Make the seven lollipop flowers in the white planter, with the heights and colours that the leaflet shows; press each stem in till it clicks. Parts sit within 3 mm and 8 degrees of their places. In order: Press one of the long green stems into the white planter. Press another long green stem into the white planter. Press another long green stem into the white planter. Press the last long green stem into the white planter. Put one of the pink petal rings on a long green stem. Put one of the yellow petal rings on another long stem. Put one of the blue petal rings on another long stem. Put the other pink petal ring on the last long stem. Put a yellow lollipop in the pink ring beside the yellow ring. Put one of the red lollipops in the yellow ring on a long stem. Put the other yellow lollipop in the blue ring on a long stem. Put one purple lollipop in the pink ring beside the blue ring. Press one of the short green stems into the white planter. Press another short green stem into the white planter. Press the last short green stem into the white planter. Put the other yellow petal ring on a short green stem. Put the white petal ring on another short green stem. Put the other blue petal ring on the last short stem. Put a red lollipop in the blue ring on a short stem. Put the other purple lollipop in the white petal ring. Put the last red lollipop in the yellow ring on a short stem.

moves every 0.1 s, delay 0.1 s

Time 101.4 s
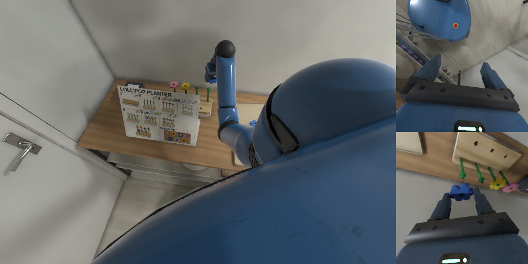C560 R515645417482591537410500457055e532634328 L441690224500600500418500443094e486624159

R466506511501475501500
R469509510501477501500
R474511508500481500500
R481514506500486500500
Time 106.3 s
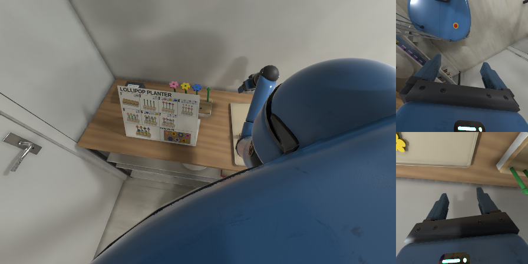C560 R572662411490586550402500481067e551642313 L441690224500600500418500443094e486624159

R565512491503517500500
R565512490502518500500
R565511490502518499500
R565512490503517499500
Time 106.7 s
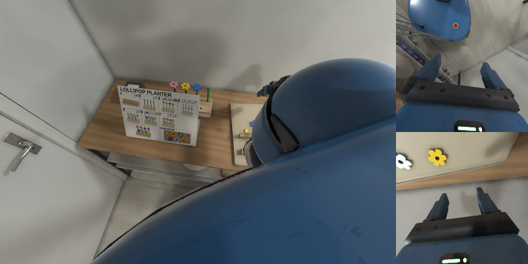C560 R604668406505584554401499511067e560641309 L441690224500600500418500443094e486624159

R564514490503517499500
R564516490502517499500
R564517490502517498500
R563519490502517498500
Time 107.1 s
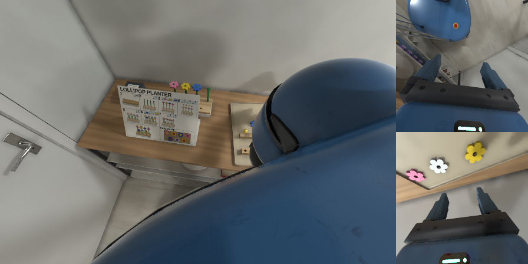C560 R633675401520582554407499536067e568638310 L441690224500600500418500443094e486624159

R560521490502515498500
R556522491502514499500
R546522492501512499500
R536522494501510499500
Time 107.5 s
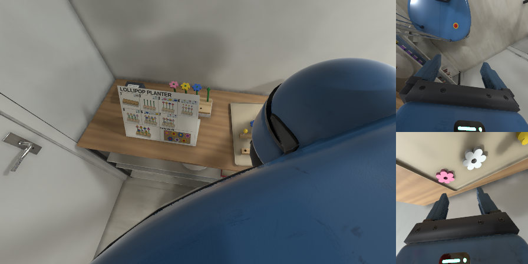C560 R657685397532580551416499554067e579631313 L441690224500600500418500443094e486624159

R523520496501506499500
R512516498500503499500
R504511500
R501506501
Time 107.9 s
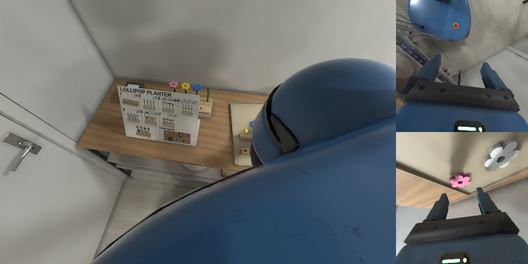C560 R664693396536579549420500559067e584626316 L441690224500600500418500443094e486624159

R499504501
hold
hold
R500500500
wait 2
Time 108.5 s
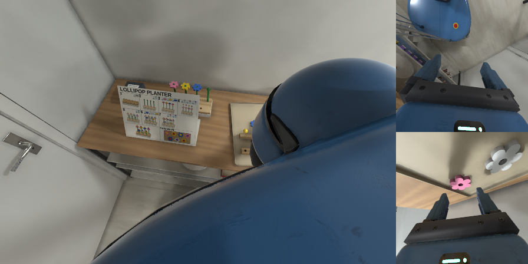C560 R664694396536579549419500559067e585626316 L441690224500600500418500443094e486624159

R500500500500500500496
R499501501
R499501501
R500502500
R500507500
R500512500
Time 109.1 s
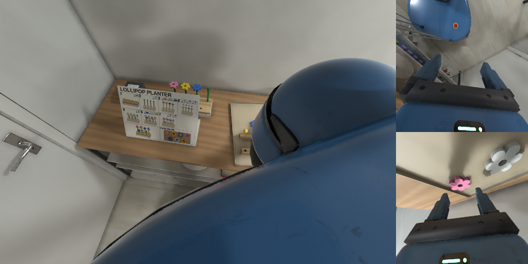C560 R664695396536579549419500559063e585625317 L441690224500600500418500443094e486624159

R500513500
R500512500
R500508500
R500505499
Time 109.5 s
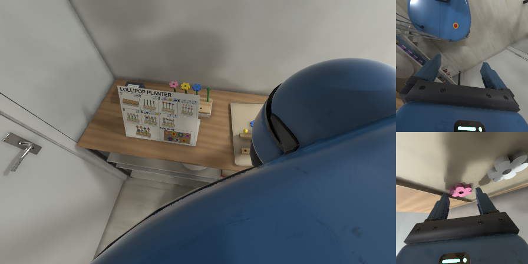C560 R664700396536579549419500559063e587622319 L441690224500600500418500443094e486624159

R500502500
hold
hold
hold
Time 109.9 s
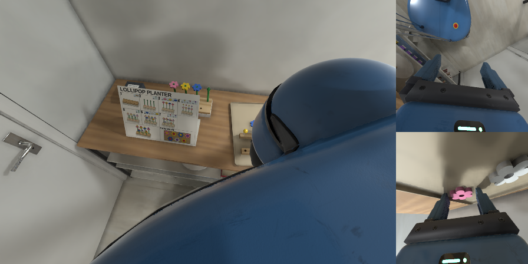C560 R664702396536579549419500559063e588621320 L441690224500600500418500443094e486624159

R500500499500501500460
R500500499500501500460
R499500500500500500460
R500499501500500500460
R500499500500500500490
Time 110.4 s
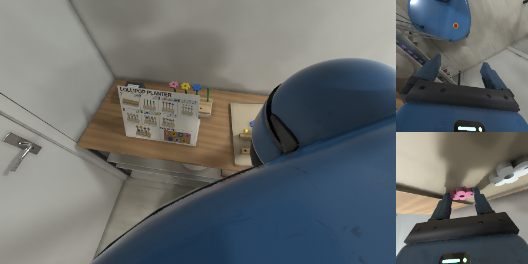C560 R663702396536579549420500560050e588621319 L441690224500600500418500443094e486624159

R500499500500500500490
R500498500500500500490
R501493501
R497487501500499500500
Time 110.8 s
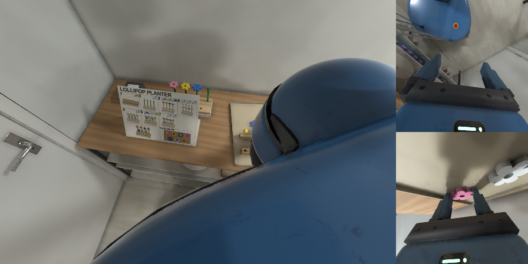C560 R664701396536579549420500560050e587622319 L441690224500600500418500443094e486624159

R491480501500498500500
R480475502500496500500
R467471504500494500500
R455470506500492500500
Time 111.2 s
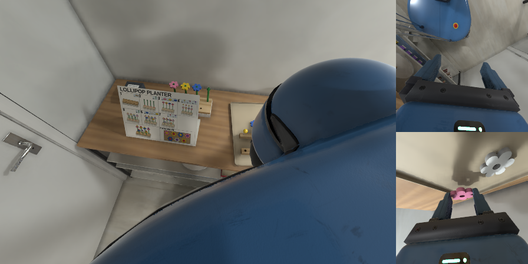C560 R657691397534579550417500556050e578632313 L441690224500600500418500443094e485624159

R446470508500490500500
R440472509500489500500
R438475510500488500500
R437477510501488500500
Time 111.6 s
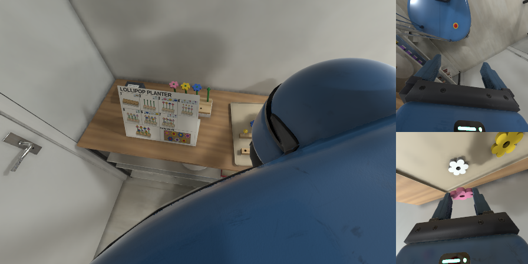C560 R634679400527579554410501544050e564641307 L441690224500600500418500443094e486624159

R437479510501488501500
R437481509500487501500
R436481509500486500500
R435482510500487500500
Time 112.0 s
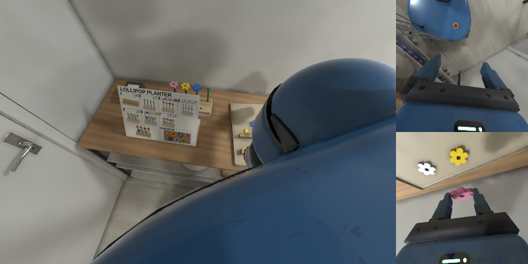C560 R610670404518579559404500529050e557644304 L441690224500600500418500443094e486624159

R435482510500487501500
R435483509500487501500
R434485509500487501500
R434489510499487500500
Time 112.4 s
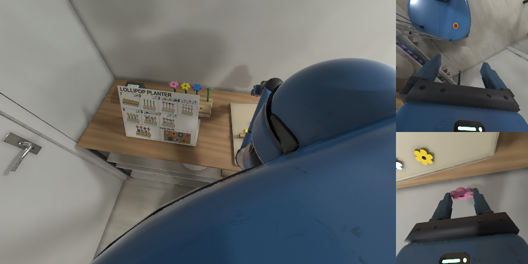C560 R581662407507579561401500510050e549646303 L441690224500600500418500443094e486624159

R436495509500487500500
R442502508500488501500
R452509507500490501500
R466512505500492500500
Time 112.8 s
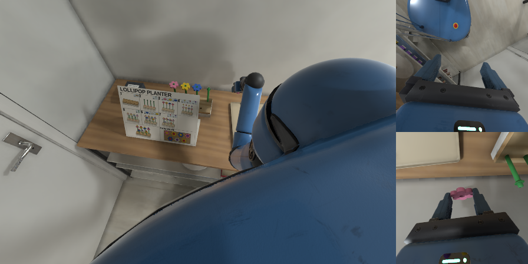C560 R554660411495579561400500492050e543647304 L441690224500600500418500443094e486624159

R480515502500495500500
R490513501
hold
hold
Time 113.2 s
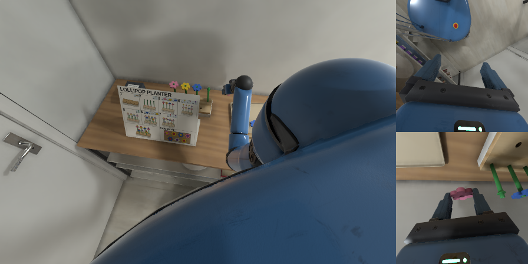C560 R544666413491579560401500484050e540647303 L441690224500600500418500443094e486624159

R500500500
hold
R500497500 L500497500
R500490500e500491500 L500491500e500491500
R500483500e500482500 L500483500e500482500
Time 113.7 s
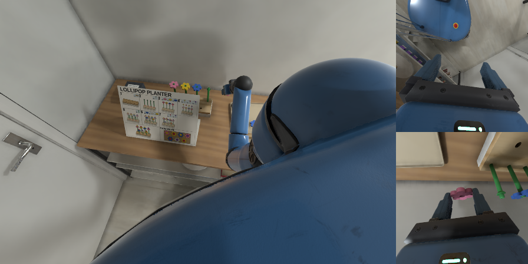C560 R544666412491579560401500484050e540647303 L441689224500600500418500443094e486624158

R500479500e500478500 L500479500e500478500
R500481500e500480499 L500481500e500479500
R500486500e500485499 L500487500e500485500
hold
